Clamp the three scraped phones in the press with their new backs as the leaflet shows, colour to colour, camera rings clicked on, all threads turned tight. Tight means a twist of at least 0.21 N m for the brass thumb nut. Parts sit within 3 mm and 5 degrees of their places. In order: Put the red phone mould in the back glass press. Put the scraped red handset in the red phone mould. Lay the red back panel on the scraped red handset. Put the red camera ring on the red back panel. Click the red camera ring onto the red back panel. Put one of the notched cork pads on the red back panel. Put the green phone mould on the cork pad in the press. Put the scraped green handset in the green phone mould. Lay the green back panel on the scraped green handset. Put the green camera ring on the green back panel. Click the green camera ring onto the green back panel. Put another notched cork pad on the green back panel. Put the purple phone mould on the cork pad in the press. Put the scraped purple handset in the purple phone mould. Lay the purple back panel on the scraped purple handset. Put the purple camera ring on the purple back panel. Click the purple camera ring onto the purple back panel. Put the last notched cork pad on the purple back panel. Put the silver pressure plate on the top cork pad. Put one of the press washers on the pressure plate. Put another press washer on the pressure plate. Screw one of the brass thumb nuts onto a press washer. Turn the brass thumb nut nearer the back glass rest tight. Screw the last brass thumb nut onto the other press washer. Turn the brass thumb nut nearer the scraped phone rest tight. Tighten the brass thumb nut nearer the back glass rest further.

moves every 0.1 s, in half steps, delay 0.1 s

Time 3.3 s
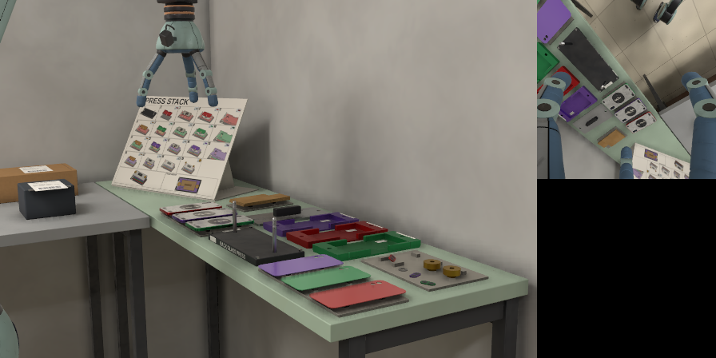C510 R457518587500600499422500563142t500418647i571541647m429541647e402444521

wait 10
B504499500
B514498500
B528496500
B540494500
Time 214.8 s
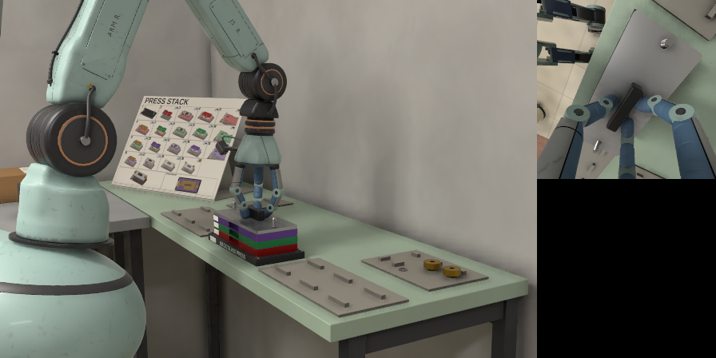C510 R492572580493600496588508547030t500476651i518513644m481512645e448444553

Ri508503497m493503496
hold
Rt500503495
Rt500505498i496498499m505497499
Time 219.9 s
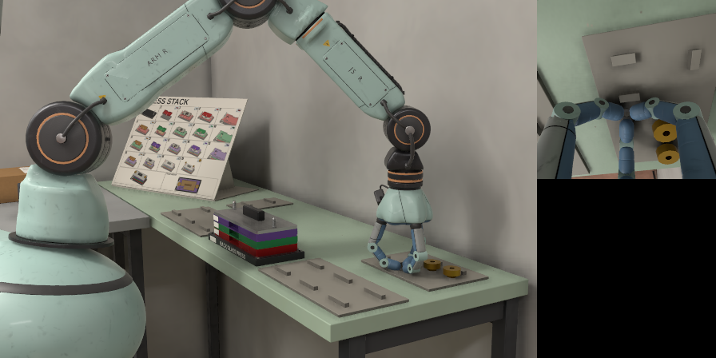C510 R557591538499600500598500481010t500488632i511507632m489507632e492472541

R498486499
R500476500
R500472500i491495494
R500482500
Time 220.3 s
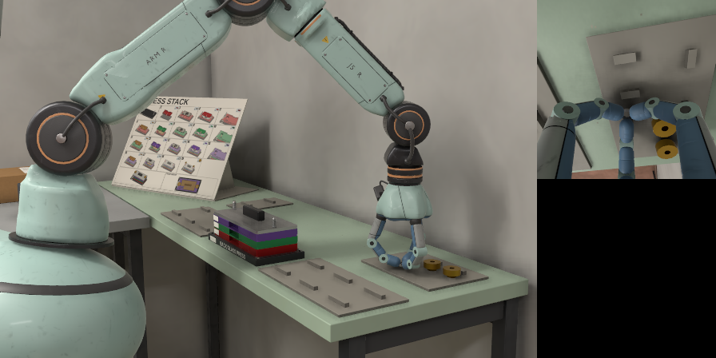C510 R557589538499600500598501481010t500488632i511507632m489507632e490471541

hold
hold
R483482507500496500500
R465462515500492500500
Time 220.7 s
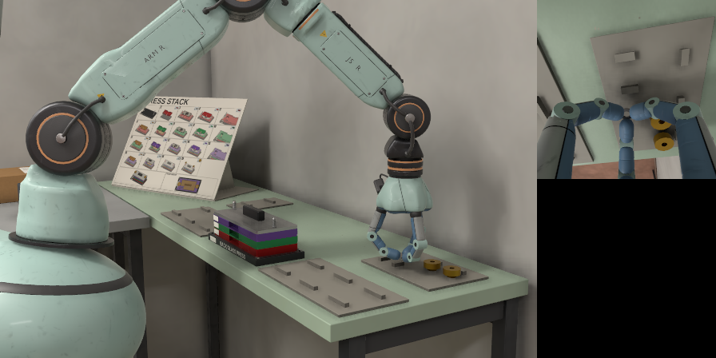C510 R557587538499600500598501481010t500488632i511507632m489507632e489469541

R445446523500484500500
R436442526499476502500
R426446529499470502500
R418456532499468502500
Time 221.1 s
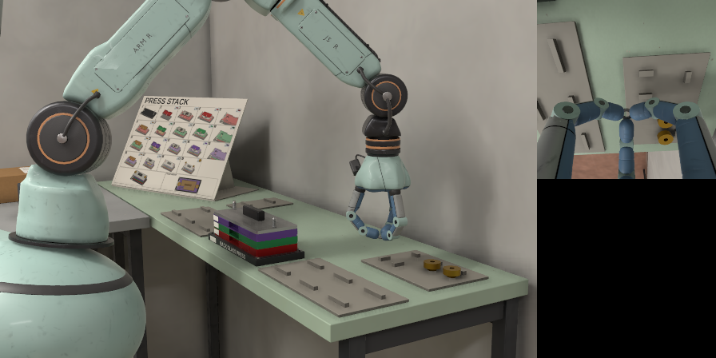C510 R548578542500600500600500490010t500488632i511507632m489507632e479459543

R413470537500466500500
R411484536501464503500
R408494537501464503500
R408498537499466502500
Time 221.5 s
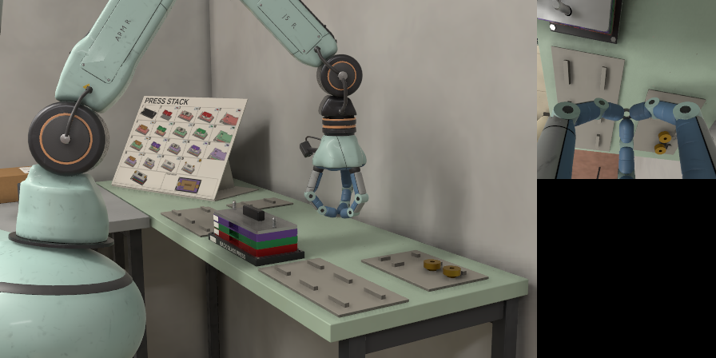C510 R528569550500600499598500518010t500488632i511507632m489507632e463449545

R408498537499470502500
R415500536502472501500
R433502527502480501500
R450500520501486503500
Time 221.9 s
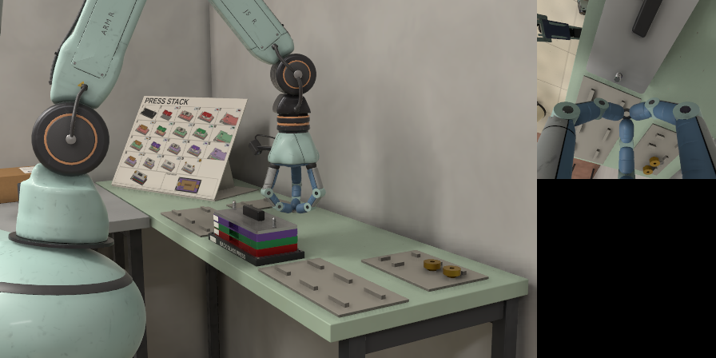C510 R508569558500600499591500541010t500488632i511507632m489507632e449443546

R473500511
R490500505
R497500501
hold
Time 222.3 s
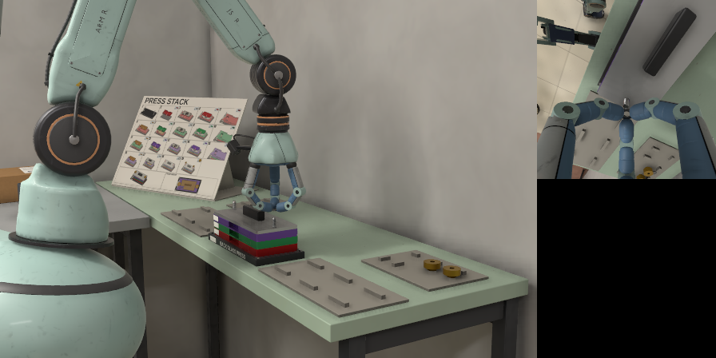C510 R501569561500600500588501547010t500488632i511507632m489507632e445442546

hold
R501510498
R501518498500498500500
R500518500
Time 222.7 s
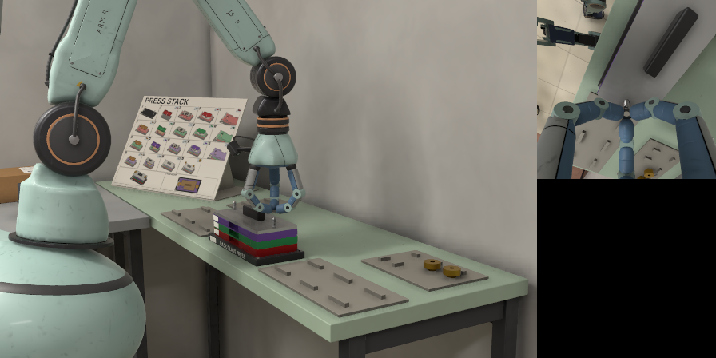C510 R501570560499600500588501547010t500488632i511507632m489507632e446442546

R500512500
R500506500
hold
hold
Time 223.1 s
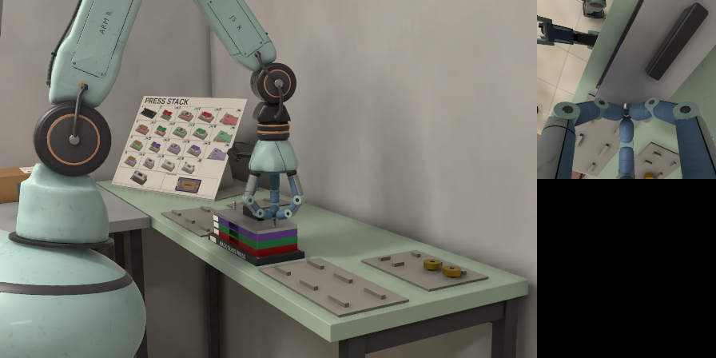C510 R501572561499600500588501548010t500488632i511507632m489507632e448443547

R498502499
R498504499
R500510500
R500514500
R500516500
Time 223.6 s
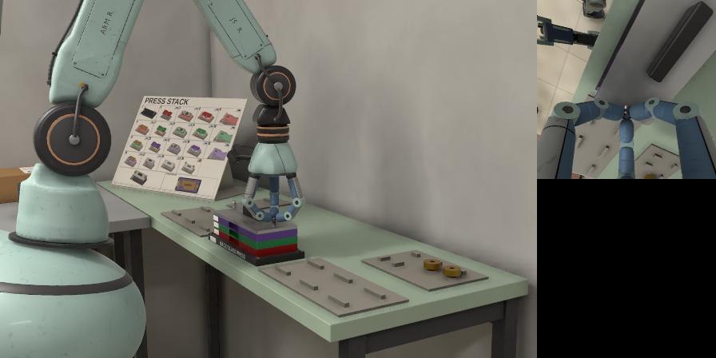C510 R501574560499600500588501548010t500488632i511507632m489507632e448443547

R500516500
R500512500
hold
hold
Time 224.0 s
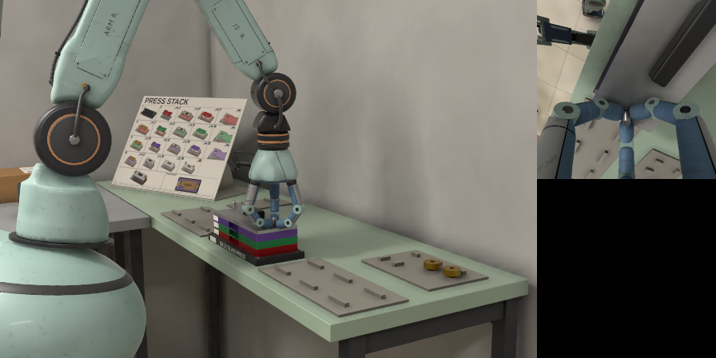C510 R501577560499600500588501548010t500488632i511507632m489507632e451444548

hold
Rt500505497i493496495m507496496
Rt500502499i498499499m502499499
Rt500499500i501501500m499501500
Rt500496500i503502500m497502500
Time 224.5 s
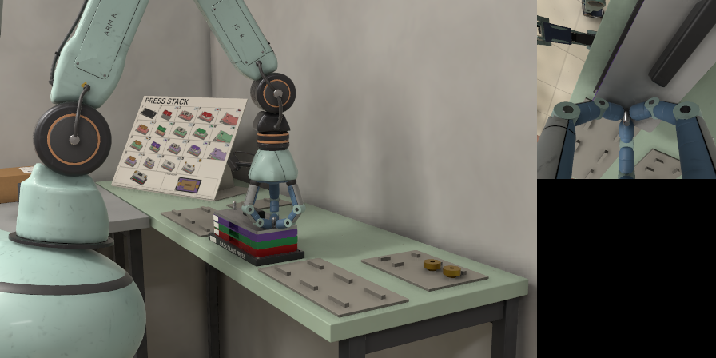C510 R501577560499600500588501548010t500488632i511507632m489507633e451444548

hold
Rm498501500
R500496500
R500486500
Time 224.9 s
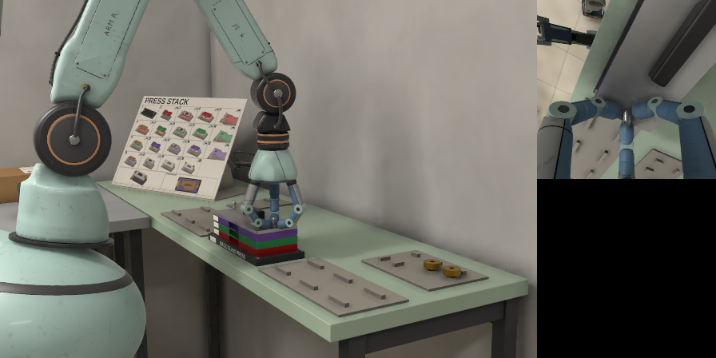C510 R501577560499600500588501548017t500484632i514508632m486508632e451444548

R500472500
R500462500
R500458500
R500474500
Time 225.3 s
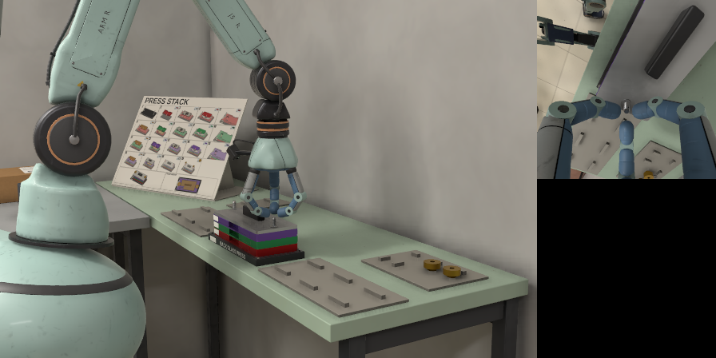C510 R501570561499600500588501548017t500484632i514508633m486508632e447442547

R500490500
hold
hold
R525500490500506500500
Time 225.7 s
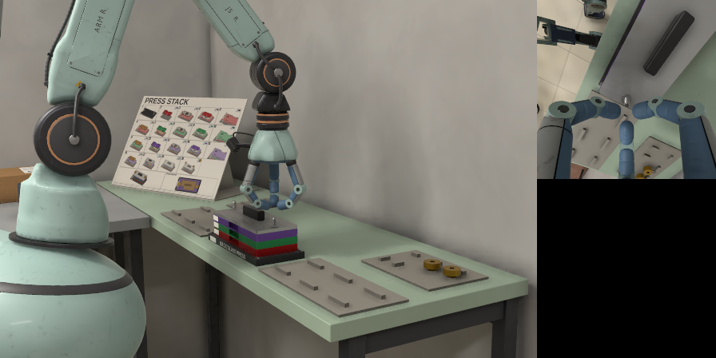C510 R501568561499600500588501548017t500484632i514508633m486508632e444441546

R552500478500514500500
R572502471500522500500
R587502465498526499500
R592500463498530499500
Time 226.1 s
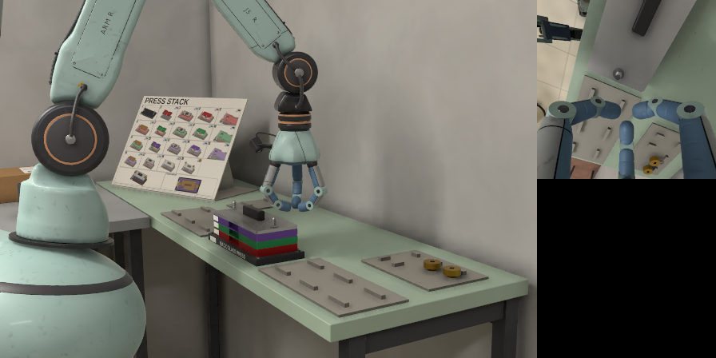C510 R513568556499600500593501536017t500484632i514508633m486508632e451443546

R594500462498534499500
R592502463499536497500
R592506463501536498500
R589520464501534498500
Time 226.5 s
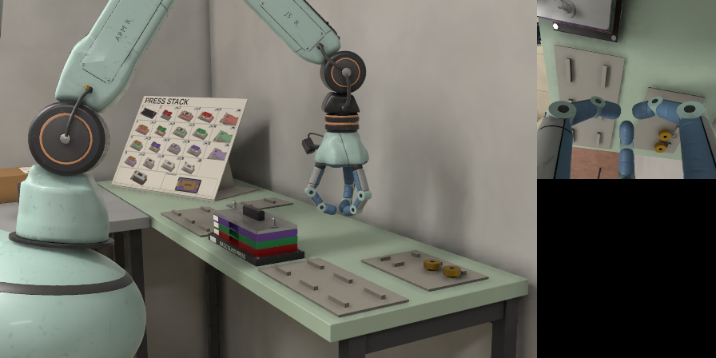C510 R533568547499600499599501511017t500484632i514508633m486508632e465450545

R584534466498532499500
R577550470498530499500
R564560474499526497500
R545556480501516498500
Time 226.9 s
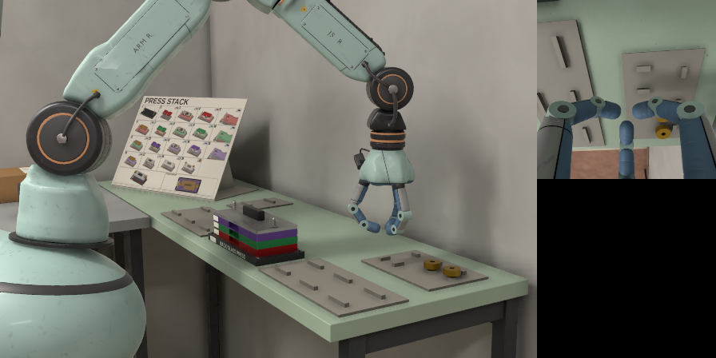C510 R551577540498600499599502487017t500484632i514508633m486508632e481461542

R530542487501508498500
R517524493
R507510498499502497500
hold
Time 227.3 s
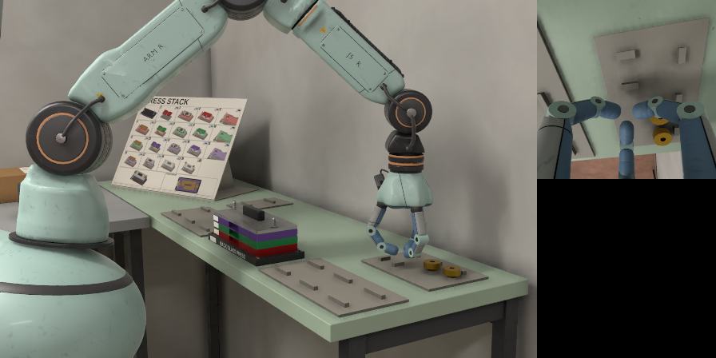C510 R557584538498600500598501481017t500484632i514508633m486508632e489469541

hold
hold
R516494502504520499500t500488500i510506500m490506500
R535488504511540500500t500484501i514508500m486508500
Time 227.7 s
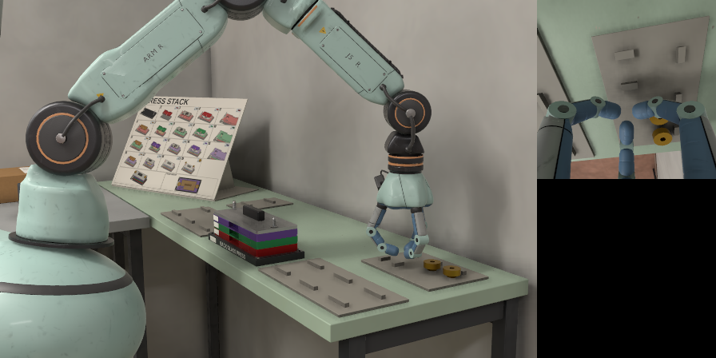C510 R558584538499600500598501479018t500483632i514509633m486509632e489469541

R542490502513550500500
R542498502513552500500
R537508503511546500500t500498500i502501500
R531514503508538501500t500500499
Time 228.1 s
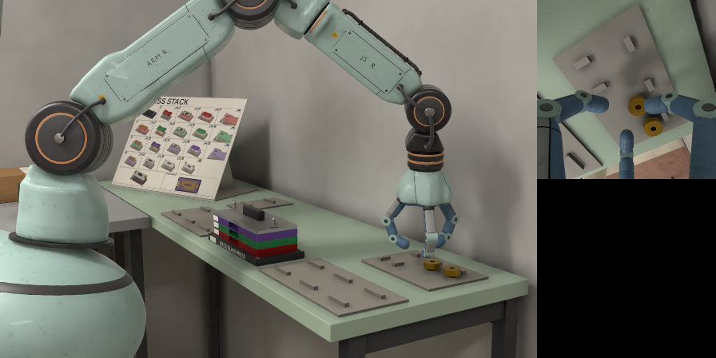C510 R567583538501600508583504445048t500468633i527516633m473516632e493473538

R520510503506524500500
R510504501504510499500
hold
R500500500500500500500
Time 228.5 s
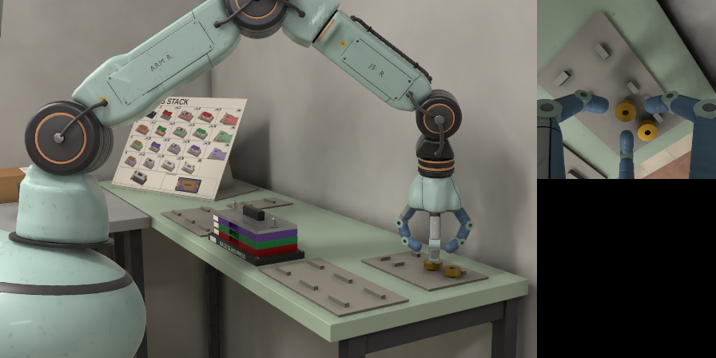C510 R570585539502599512574507433048t500468632i528516633m472516633e496477537

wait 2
R497516501
R497530501498500499500
R499530502
R500522500
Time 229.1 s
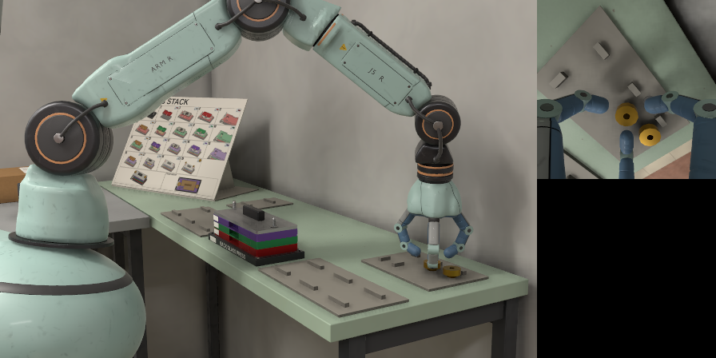C510 R570588539502599511574506433048t500468632i528516633m472516633e496478537

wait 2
R500502500m500500501
hold
R499502502
R501502509
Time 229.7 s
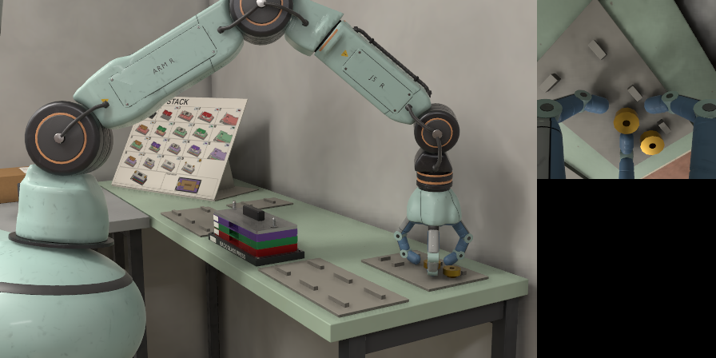C510 R570591539502599511574506433048t500468632i528516633m473516632e497479537

R503502516
R504502518
R505502521m500499501
R505502521
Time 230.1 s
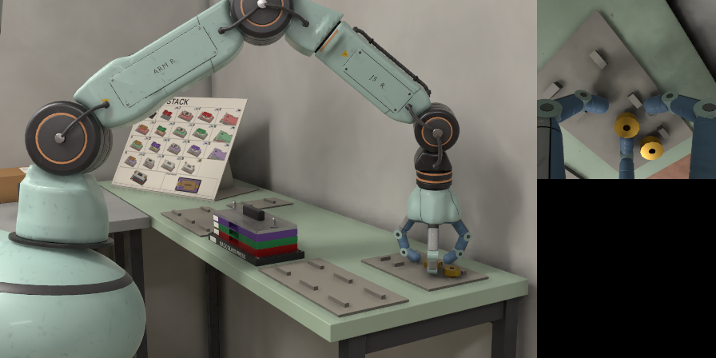C510 R571591542502599511574506433048t500468632i528516633m472517632e497480538

R505502521
Rm501499501
hold
R501502503
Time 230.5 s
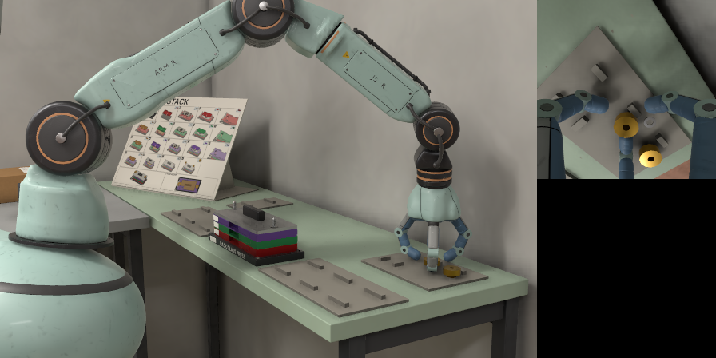C510 R571591545502599511574506433049t500468632i528516633m471516633e498480540

R501498503
R500484500
R499472497
R499478497
hold
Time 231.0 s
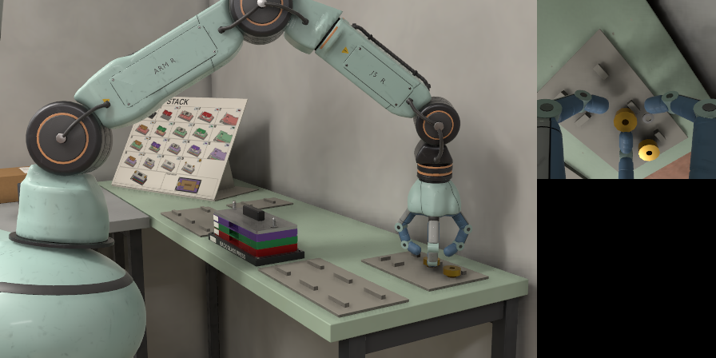C510 R571587545502599511574506433048t500468632i528516633m472516633e496478540

Rm500501499
hold
R500500500500496500500t500505500i496497500m504498499
R505496498499478497500t500509500
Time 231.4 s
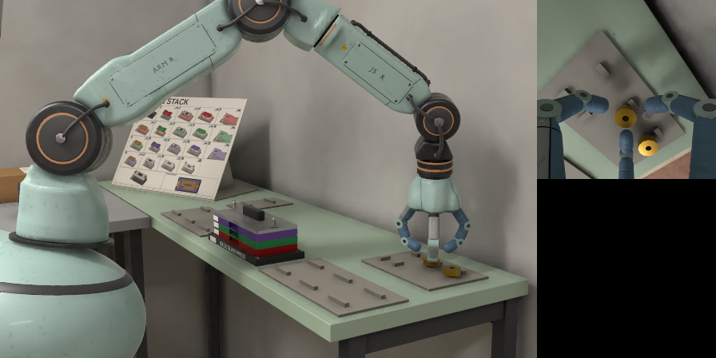C510 R571587545502599511574506433048t500468632i528516633m472516633e496478539

R508492496495458496500i496497500m504497500
R510492495495446496500t500505500i496498500m504498500
R510494495495444496500i496498500m504498500
R510496495495446496500t500498500i499500500m501500500
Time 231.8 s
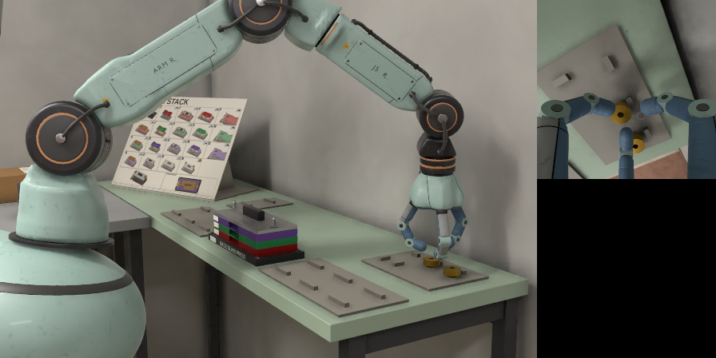C510 R573585544501600509589503455035t500477632i523513633m477513632e497479539

R510496497495446496500t500504497i492496496m507496496
R510498495494446498500t500501500i498499500m502499500
R512500496494446498500t500505498i491495496m508495496
R510502495494446498500t500498501i501500501m498501501
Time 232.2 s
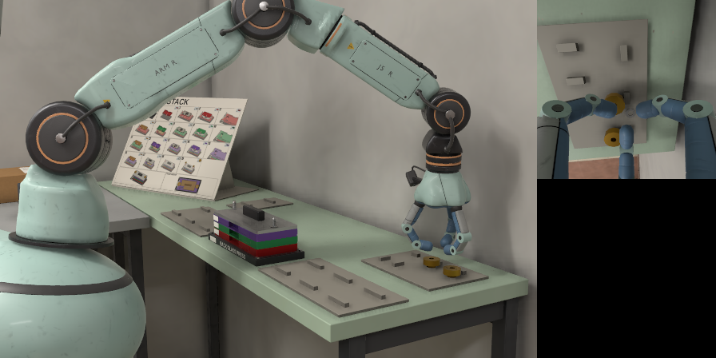C510 R575584543501600506600500495026t500479631i517510631m482511631e498481540

R510500495494446498500i502501502m498501502
R510502495496446499500t500497502
R512502496496446501500
R510506495496448501500i501501500
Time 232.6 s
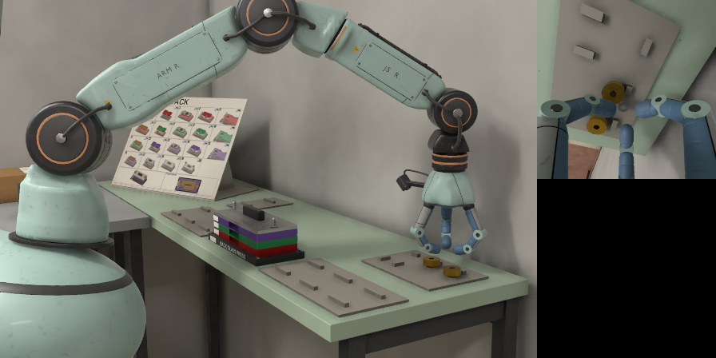C510 R577585542500600503593499536027t500478632i518510632m481511632e499483540

R510508497496454501500
R507504498498470499500
R503502499498486499500
hold
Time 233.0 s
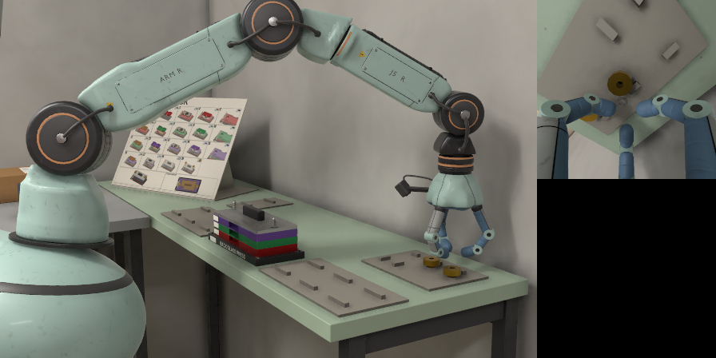C510 R579586541499600500578501563029t500477633i519511632m481511633e501486540

hold
hold
R500516500
R500532500502500501500
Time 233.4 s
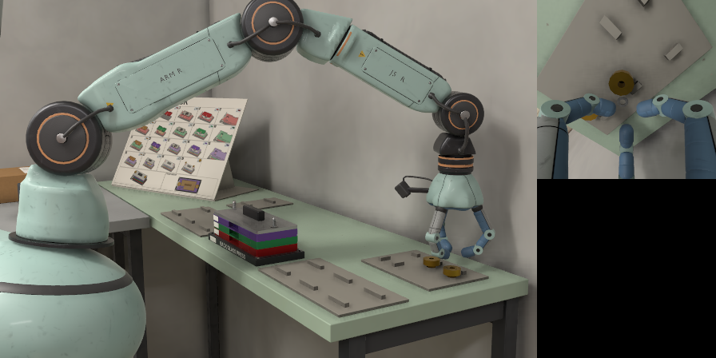C510 R579586541499600499575501566029t500477633i519511632m481511633e501486540

R502532501
R502522501
R499512502
Rt500501500
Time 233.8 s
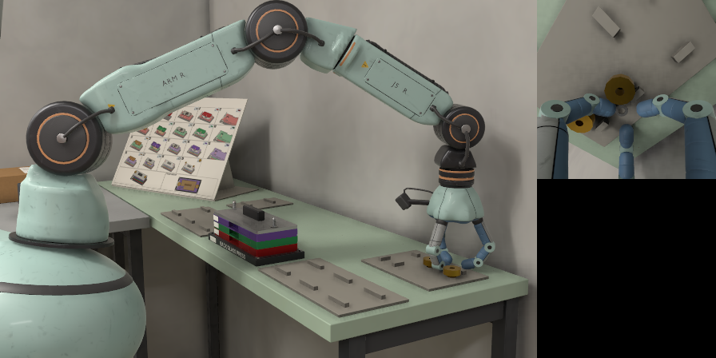C510 R580592541499600500575501566029t500477632i519511632m481511632e503489540

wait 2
Rt500505501i496497501m504498501
Rt500505500
hold
Rt500504500i495497500m504498500
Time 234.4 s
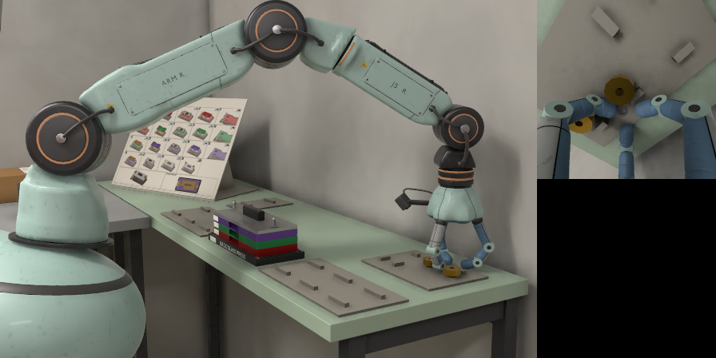C510 R580592541499600500575501566024t500481633i517510633m482510633e503489540

Rm504498500
Rt500503500i496498500m504498500
Rt500504500i496498500m504498500
Rt500504500i496498500m504498500
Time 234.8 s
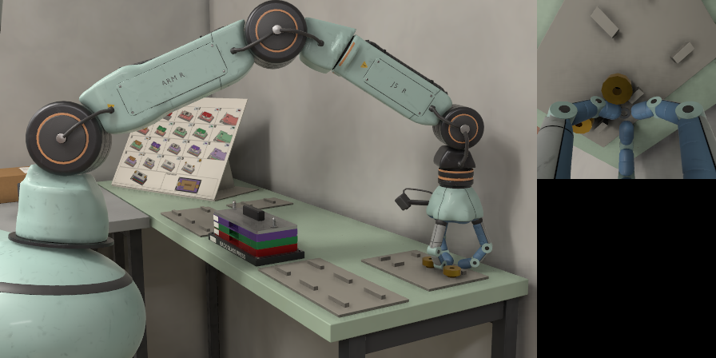C510 R580592541499600500575500566016t500484632i513508632m486508632e503489540

Rt500504500i496498500m504498500
Rt500499500i499500500m500499500
Rt500502498i496498497m503498497
Rt500504497i493496495m507496495
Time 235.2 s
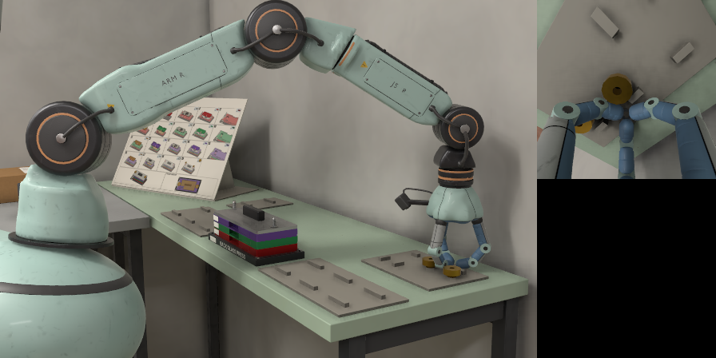C510 R580591541499600500575500566010t500487633i511506633m488507633e503489540

Rt500506496i491495494m509495494
hold
R498500499
R498492499
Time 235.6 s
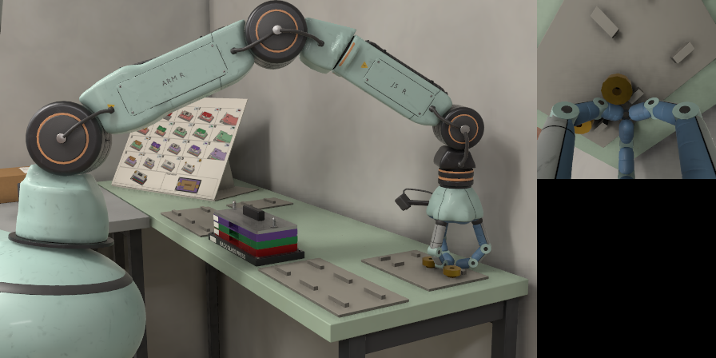C510 R580592541499600500575501566010t500487632i511506632m488507632e503489540

R500482500
R500472500
R500474500
R500486500
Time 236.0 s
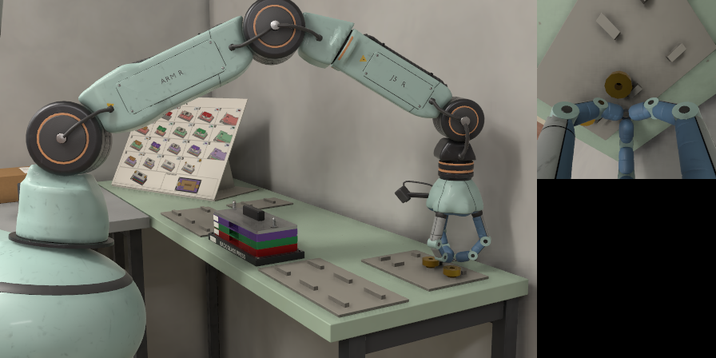C510 R579587541499600500575501566010t500487632i511506632m488507632e502488540

hold
hold
R479488512500502500500
R455472526
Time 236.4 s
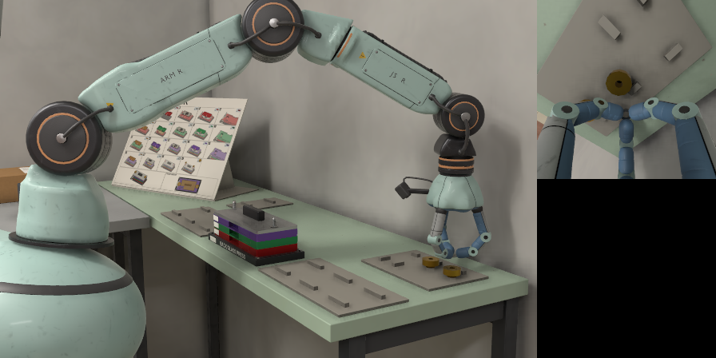C510 R579586541499600500576501566010t500487632i511506632m488507632e501487540

R435458540500504500500
R422454546500506500500
R417452547500506500500
R417452547499506502500
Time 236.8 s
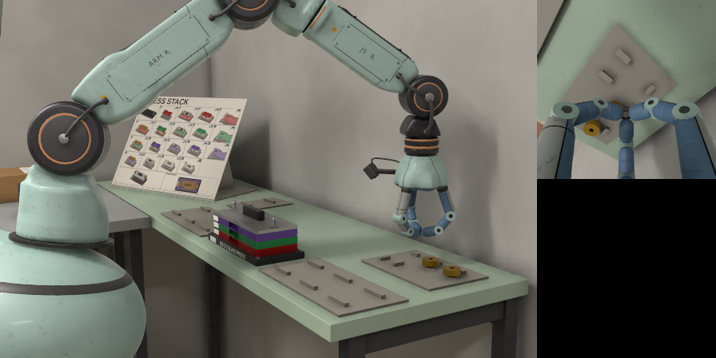C510 R564578550500600500578500563010t500487632i511506632m488507632e491473544

R416458551499506502500
R413466552499506502500
R411480553499506502500
R408492554501506503500
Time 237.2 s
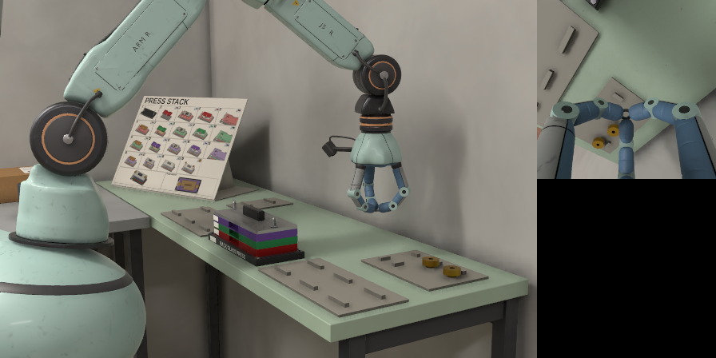C510 R548570559500600500580500560010t500487632i511506632m488507632e476459549

R408500554501506503500
R407500554499506502500
R406500554500506500500
R408500554502506501500
